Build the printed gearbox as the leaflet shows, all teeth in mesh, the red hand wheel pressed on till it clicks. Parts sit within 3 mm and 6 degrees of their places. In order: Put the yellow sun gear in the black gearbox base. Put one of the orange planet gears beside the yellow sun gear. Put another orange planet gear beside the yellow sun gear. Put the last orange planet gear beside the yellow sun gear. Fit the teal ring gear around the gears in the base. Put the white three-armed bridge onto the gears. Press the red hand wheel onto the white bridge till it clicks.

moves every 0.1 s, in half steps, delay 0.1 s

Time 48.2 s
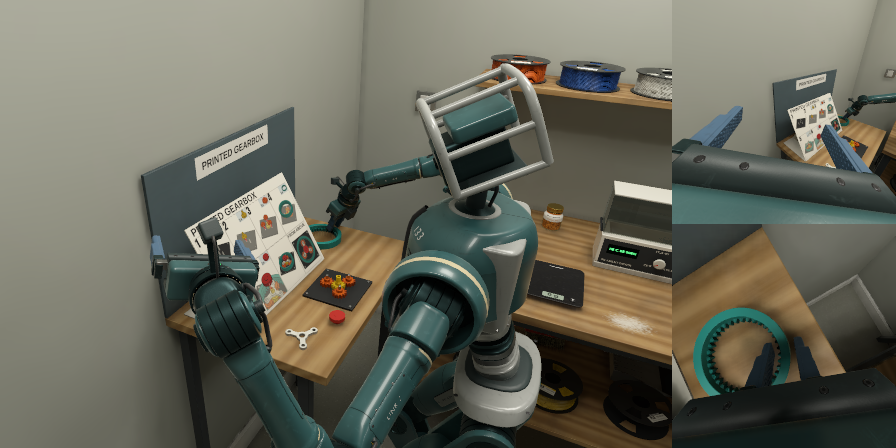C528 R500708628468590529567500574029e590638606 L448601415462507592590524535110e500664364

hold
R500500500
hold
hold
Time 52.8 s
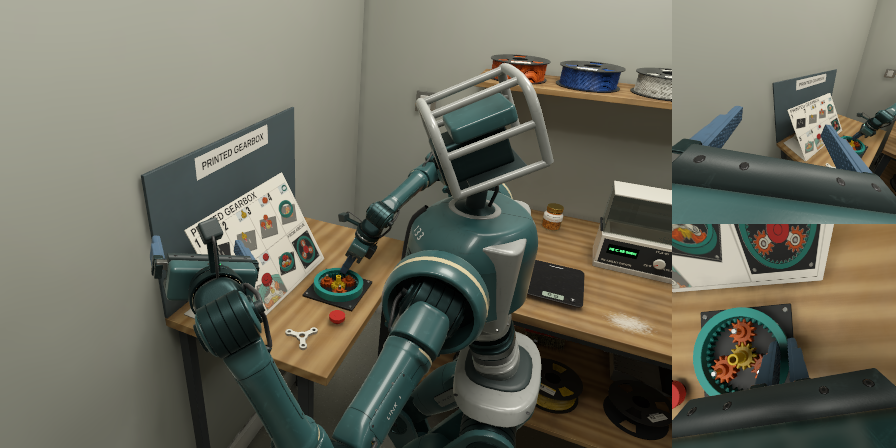C528 R509706559459590512529500596012e582639606 L448601415462507592590524535110e500664364

R500496500500500500507
R500476500
R497454495
R484446472
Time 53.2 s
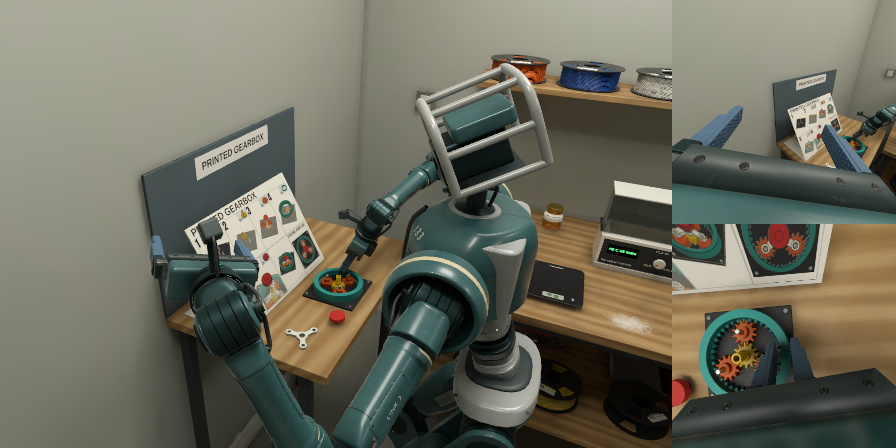C528 R508699558458590512529500596019e582637606 L448601415462507592590524535110e500664364

R466450444500498500500
R452470423500496500500e389482478
R447492413500494500521
R446502408501492498500
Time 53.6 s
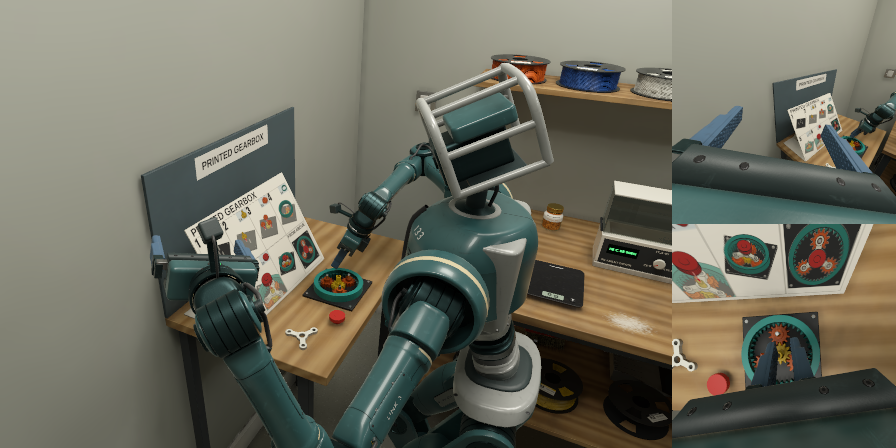C528 R500694543458590511527500596025e561634601 L448601415462507592590524535110e500664364

R444502408499492497500
R444500408500492500500e397500441
R445502406500492500500e404502435
R445502406500490500500e415504426
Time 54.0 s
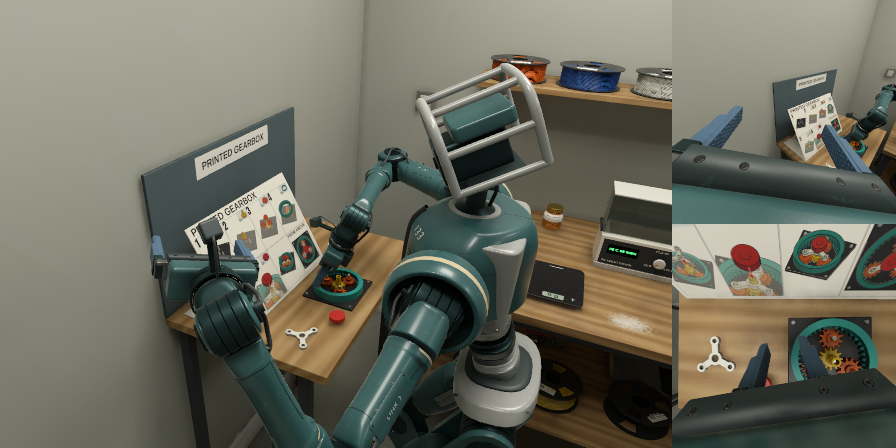C528 R488695523459591509521500598040e538635588 L448601415462507592590524535110e500664364

R444502408498490499500e423502426
R444500408498492499500
R446504408500492500500
R454526422500492500500
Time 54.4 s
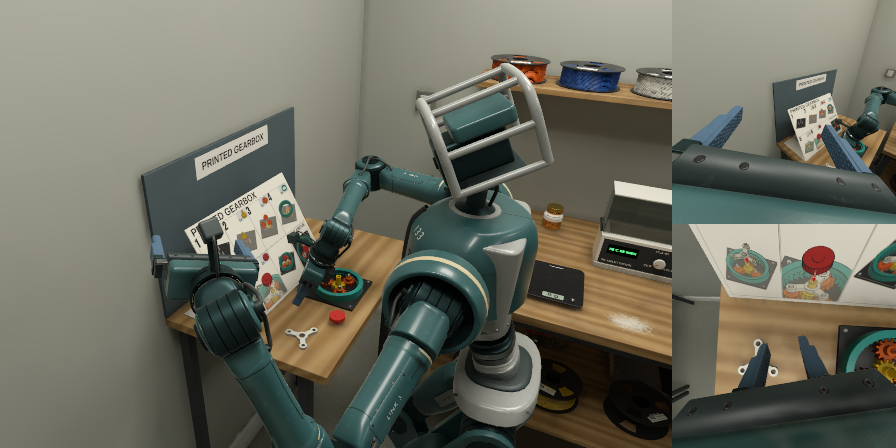C528 R475696501459591506514500599040e522636571 L448601415462507592590524535110e500664364

R465548440499494502500
R479554468499496502500
R493548489
R500528500
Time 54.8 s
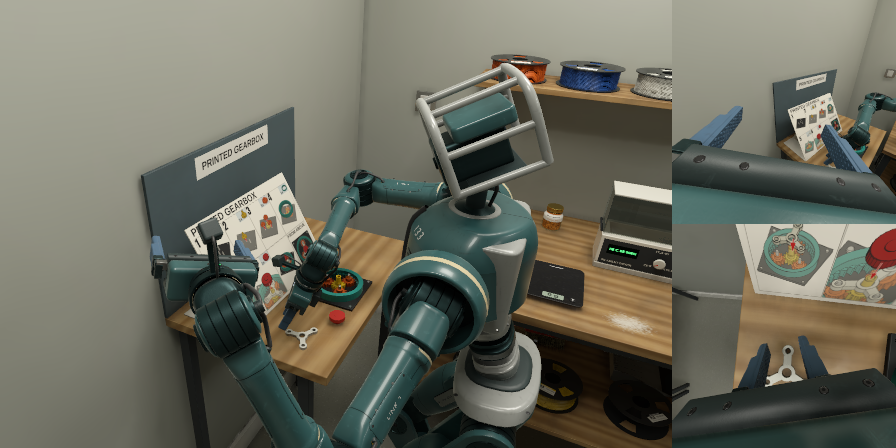C528 R471705495459591505512500599040e518642562 L448601415462507592590524535110e500664364

hold
hold
R506514502500498500495
R510526501
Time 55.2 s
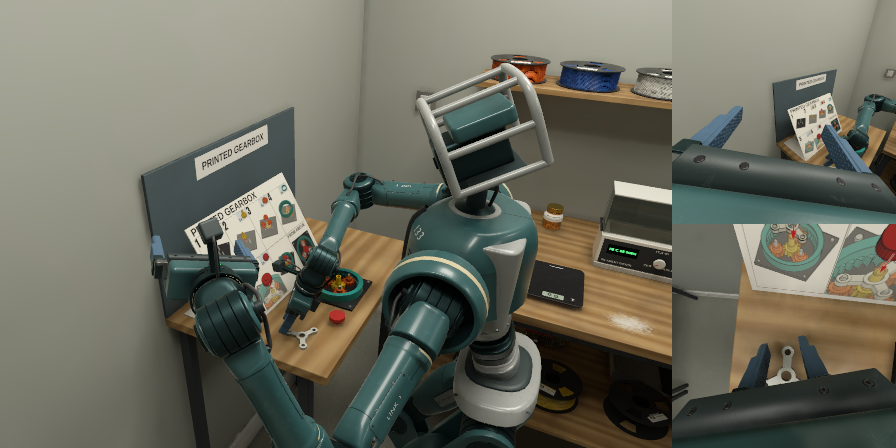C528 R471707495459591505511500599039e518644563 L448601415462507592590524535110e500664364

R508524503
R502516501
hold
hold
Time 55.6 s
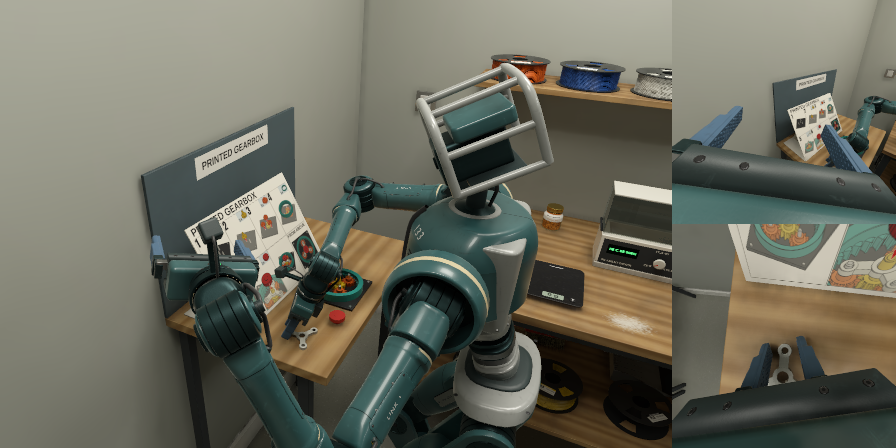C528 R472711495459591505511500599035e519646563 L448601415462507592590524535110e500664364

hold
R500500500500500500465
hold
hold
hold
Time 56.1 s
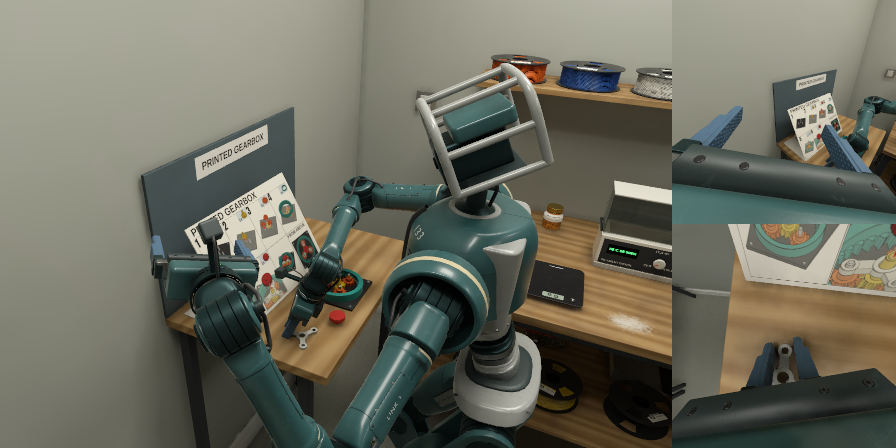C528 R472711495459591505511500599018e519646563 L448601415462507592590524535110e500664364

hold
hold
R500486500
R500464500
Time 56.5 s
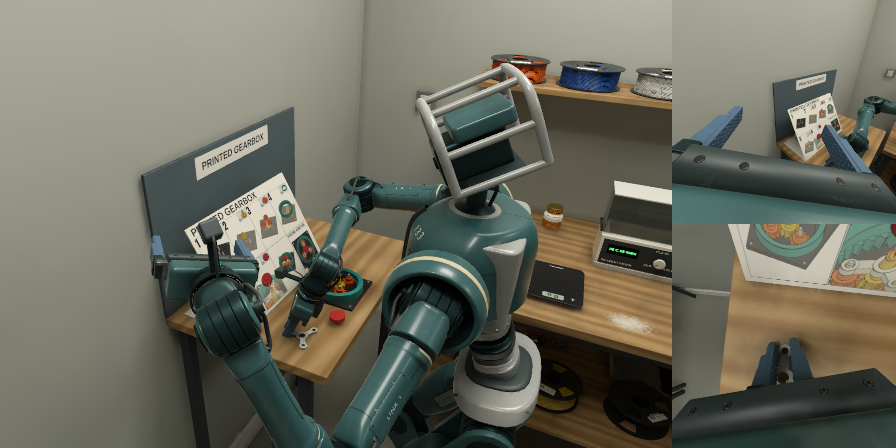C528 R472711495459591505511500599017e519645563 L448601415462507592590524535110e500664364

R505440510e504460518
R513424530e514448534
R524434554500502500500
R534466581501504498500
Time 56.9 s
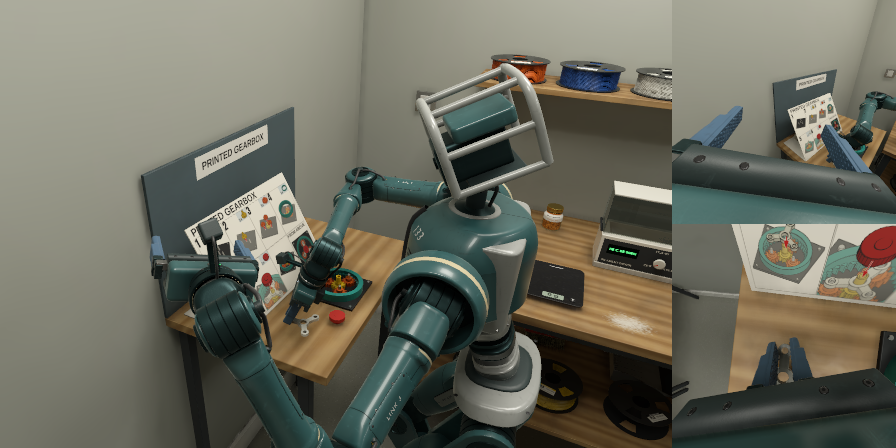C528 R475697501458591505511500599017e522637570 L448601415462507592590524535110e500664364

R540490595
R543500600500502500500
R545502599500504500500
R545504599e590492572
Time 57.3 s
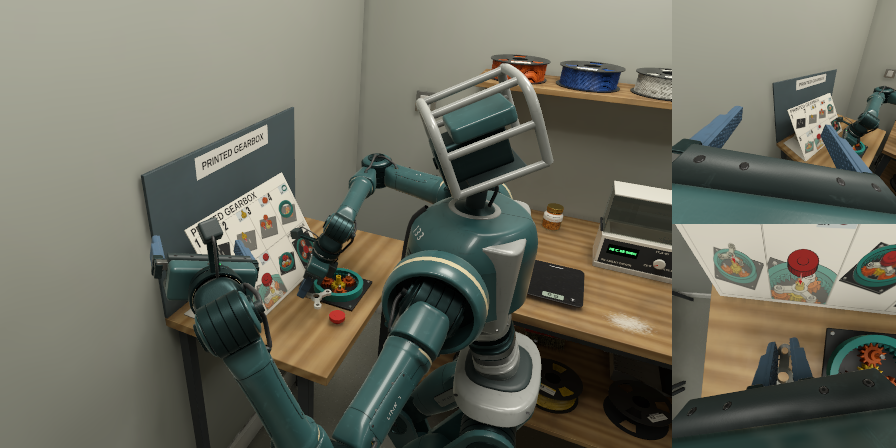C528 R484695522458591505513500599017e537636588 L448601415462507592590524535110e500664364

R543504599501504498500e596490567
R544504597e600496556
R538506584500502500500e591500543
R526510561
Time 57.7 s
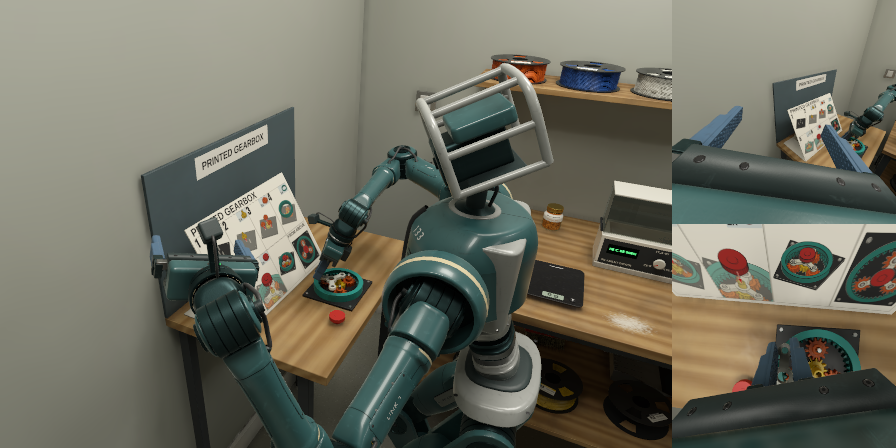C528 R492696540459591506515500599017e558635600 L448601415462507592590524535110e500665364

R515510537
R506506515
hold
hold
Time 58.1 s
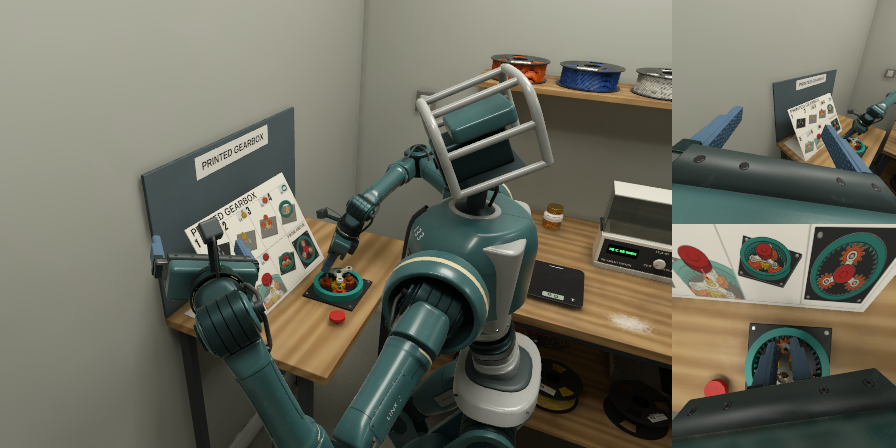C528 R495698547459591506515500599017e564635602 L448601415462507592590524535110e500664364

hold
R500500500
R502504501
R501508503500502500500
R501510503
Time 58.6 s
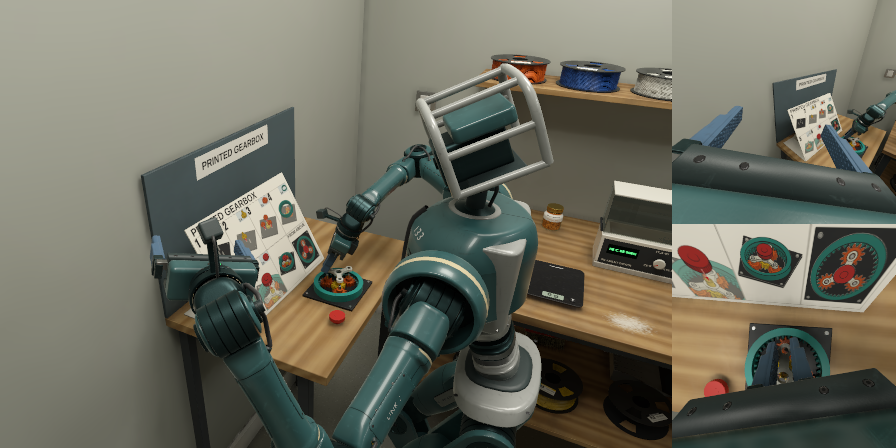C528 R495698547459591506516500599017e564636602 L448601415462507592590524535110e500664364

R500510500
R500512500
R500512500
R500510500
